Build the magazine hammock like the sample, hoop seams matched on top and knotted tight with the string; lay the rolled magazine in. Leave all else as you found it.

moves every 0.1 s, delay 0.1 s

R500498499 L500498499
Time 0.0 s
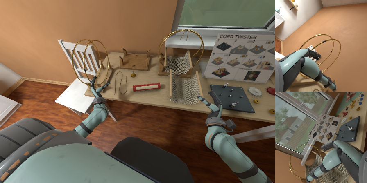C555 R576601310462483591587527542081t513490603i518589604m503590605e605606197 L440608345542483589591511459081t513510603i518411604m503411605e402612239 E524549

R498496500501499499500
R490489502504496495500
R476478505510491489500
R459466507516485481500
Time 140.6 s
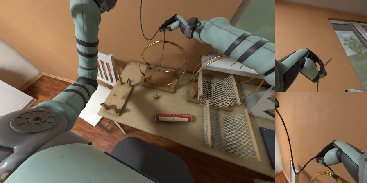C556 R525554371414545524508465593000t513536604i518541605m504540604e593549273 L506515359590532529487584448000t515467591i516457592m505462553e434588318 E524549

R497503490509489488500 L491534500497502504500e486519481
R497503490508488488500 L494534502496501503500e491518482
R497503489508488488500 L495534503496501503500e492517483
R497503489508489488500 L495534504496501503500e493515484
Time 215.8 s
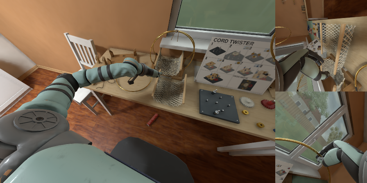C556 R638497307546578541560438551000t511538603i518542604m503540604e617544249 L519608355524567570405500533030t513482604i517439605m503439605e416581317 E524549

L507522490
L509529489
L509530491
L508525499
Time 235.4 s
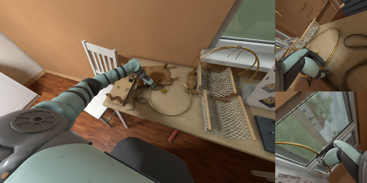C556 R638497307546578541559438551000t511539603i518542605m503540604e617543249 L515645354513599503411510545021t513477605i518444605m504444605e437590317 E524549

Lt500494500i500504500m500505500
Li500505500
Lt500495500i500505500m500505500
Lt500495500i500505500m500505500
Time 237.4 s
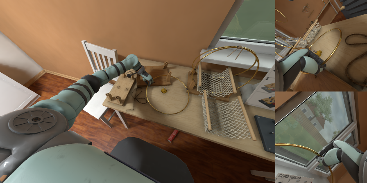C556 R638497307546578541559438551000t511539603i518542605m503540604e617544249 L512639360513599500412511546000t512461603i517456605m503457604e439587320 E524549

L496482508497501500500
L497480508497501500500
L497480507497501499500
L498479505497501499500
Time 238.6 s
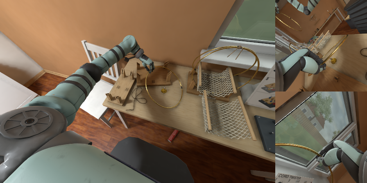C556 R637497307546578541559438551000t511539603i518542605m503540604e617544249 L514613365521597489415524547000t512461603i517456605m504457604e443575326 E524549

L508480494498500496500
L504487496499500497500m500504498
L501494498
hold
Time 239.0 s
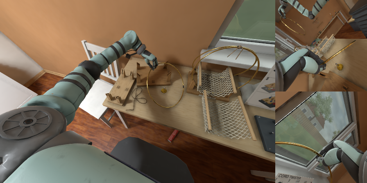C556 R637497307546578541559438551000t511539603i518542605m503540604e617543249 L518605363526596486416529547000t512460603i517456605m504457605e442573326 E524549

hold
L499497497
L500495496499501499500
L502493495
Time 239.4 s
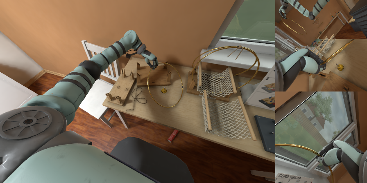C556 R637497307546578541559438551000t511539603i518542605m503540604e617543249 L518605363526596486417530546000t512461603i517456605m504457604e442573326 E524549

L503491493499501499500
L503489490499502498500
L504487489499502498500
L506485487499502497500
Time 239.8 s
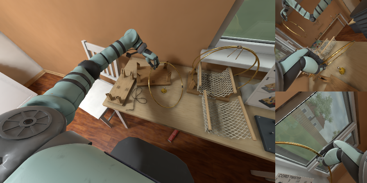C556 R637497307546578541559438551000t511539603i518542605m503540604e617543249 L519602361527595484418532547000t512461603i517456605m504457604e442572326 E524549

L507483485498502497500
L508482482497501497500
L509481480497501496500
L510481480498501495500
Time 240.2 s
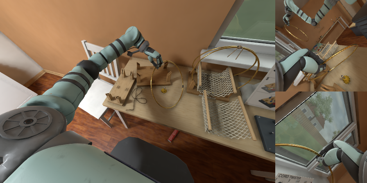C556 R637497307546578541559438551000t511539603i518542605m503540604e617543249 L523595354531593481421537549000t512461603i517456605m504457604e441572326 E524549

L510481479498500496500
L510482478497499496500
L510483478497499496500
L511485477498499496500
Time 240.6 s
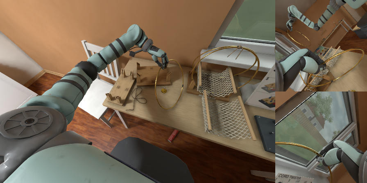C556 R637497307546578541559438551000t511539603i518542605m503540604e617543249 L528588345537590477423543547000t512461603i517456605m504457604e439573326 E524549

L511486477498499496500
L511486477497499495500
L511486477497498495500e500502499
L510487478498498496500
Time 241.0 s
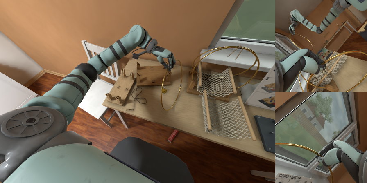C556 R637497307546578541559438551000t511539603i518542605m503540604e617543249 L534582336542587475425549544000t512461603i517456605m504457604e438575325 E524549

L509486479498498497500
L508485480498497496500
L506484481498497496500
L505483482498497497500
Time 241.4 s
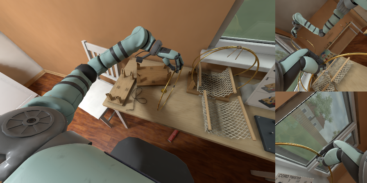C556 R638498307546578541559438551000t511539603i518542605m503540604e617544249 L539576327548584474426554540000t512461603i517456605m504457604e437576325 E524549

L504482484498497497500
L502483486499498497500
L500484488499498497500
L500485490499498497500
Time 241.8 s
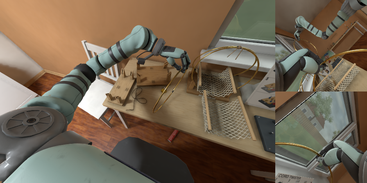C556 R638497307546578541559438551000t511539603i518542605m503540604e617544249 L541570321552581474427558535000t511461603i517456605m504457605e436575325 E524549

L499486492499498498500
L498488493499498499500
L498490494
L498492496500499499500
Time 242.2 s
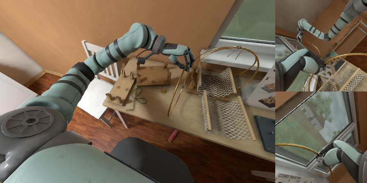C556 R638498307546578541559438551000t511539603i518542605m503540604e617544249 L541564317556579475427561532000t511461603i517456605m504457604e435573326 E524549

L499494497
hold
hold
hold
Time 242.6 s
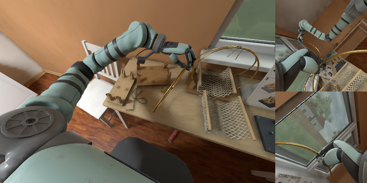C556 R638497307546578541559438551000t511539603i518542605m503540604e617544249 L541562316556579476428561531000t511461603i517456605m504457605e435573326 E524549

B497499500
B489498501
L498497497 B478495503
B467492504
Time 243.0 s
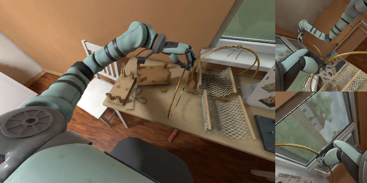C556 R637498307546579541560438552000t511539603i518542605m503540604e617543247 L541563315556579475427561531000t511461603i517456605m504457604e434572324 E524549

B457490505
B448488505
B442487506
B439486507
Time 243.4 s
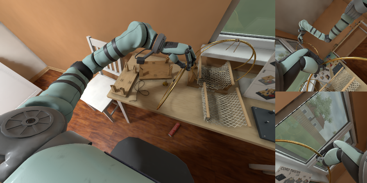C556 R637497306546578541559438551000t511539603i518542605m503540604e617543248 L540562315556579476428562531000t511461603i517457605m504457604e434572325 E524549

B438485507
B439486507
B442487506
B447488506
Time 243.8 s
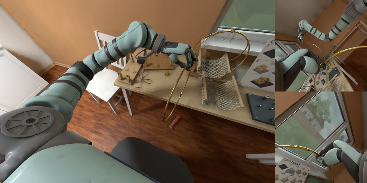C556 R638497307546578541559438551000t511539603i518542605m503540604e618544249 L541562316556579476428561531000t511461603i517456605m504457604e435573326 E524549

B454489505
B463491504
B474494503
B486497502
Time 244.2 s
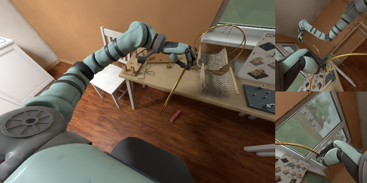C555 R638497308546578542559438551000t511539603i518542605m503540604e618544250 L541562316556579476428561531000t511461603i517457605m504457604e436573327 E524549

B495497501
B497490503
B494478507
B489466511
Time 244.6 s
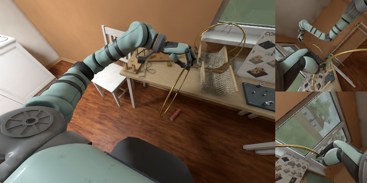C556 R638498308546579541559438552000t511539603i518542605m503540604e619544248 L541563316557579475428562531000t511461603i517457605m504457605e437573325 E524549

B486456514
B484448516
B482443518
B481441519
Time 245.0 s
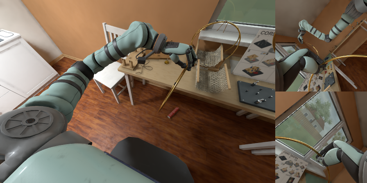C556 R638497306547578541559438551000t511539603i518542605m503540604e621544246 L541562315557579476428562531000t511461603i517457605m504457604e438572323 E524549

B482442518
B483445517
B485451515
B487459513
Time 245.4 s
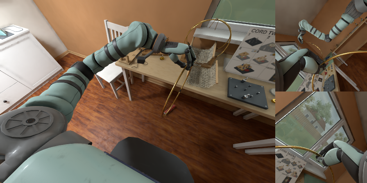C556 R638498307546579541560438551000t511539603i518542605m503540604e617544249 L541562316556579476427561531000t511461603i517457605m504457605e435573326 E524549

B490469510
B494481506
hold
hold
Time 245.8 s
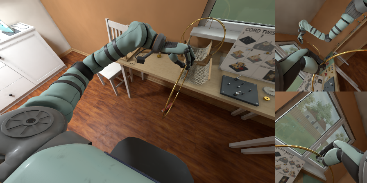C555 R637498308546578542560438551000t511539603i518542605m503540604e616544251 L540562316556579476427561531000t511461603i517457605m504457604e433573327 E524549

hold
hold
hold
hold
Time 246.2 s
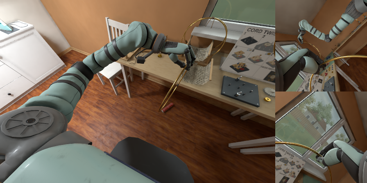C556 R637497307546578541559438551000t511539603i518542605m503540604e618543248 L541562315557579475428562531000t511461603i517457605m504457604e436573325 E524549

hold
hold
hold
hold
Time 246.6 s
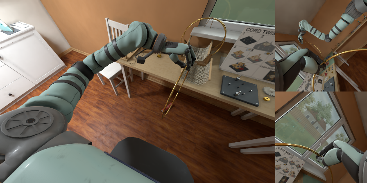C556 R638498307546578541560438551000t511539603i518542605m503540604e617544249 L541562316556579476427561531000t511461603i517457605m504457604e435573326 E524549

R498498498 L499499499
R499502498e499505504 L499502498e502505501
R500507499e498512508 L499507499e502512502
R500513501e498518511 L499513500e503518504
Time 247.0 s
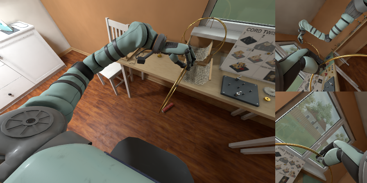C556 R637498307546578541559438551000t511539603i518542605m503540604e617544249 L541563315556579476428561531000t511461603i517457605m504457604e435573326 E524549

R499517502499500500500e498522514 L500517501499500500500e503522505
R499522501e497527515 L500521501e502525506
R499525500e498531515 L499524499e501528505
R498523499e498530515 L499523498e501527506
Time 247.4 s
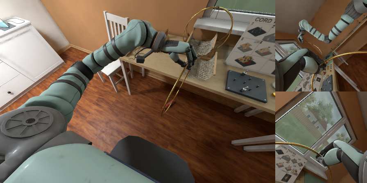C558 R636498304546579541559439552000t511539603i518542605m503540604e615546251 L539563312556579475427562530000t511461603i517457605m504457605e434574323 E524549

R498519498e498525515 L499520499e501524507
R498516498e498522515 L498517499500500500500e502522508
R499517499e497522516 L498516499e502522508
R499519499e496524517 L499518499e502523508
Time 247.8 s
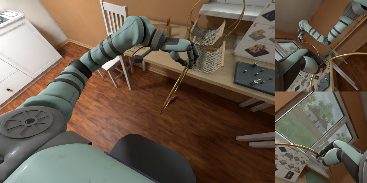C560 R633497300546579541559439552000t511539603i518542605m503540604e611546252 L536562307556579475427561530000t511461603i517457605m504457605e431573320 E524549

R498518499e496523518 L499518499e502522509
R498517498e495522519 L499518499e502523510
R498519499e493523521 L499519499e503524510
R499519499e492523521 L499520499e503524510
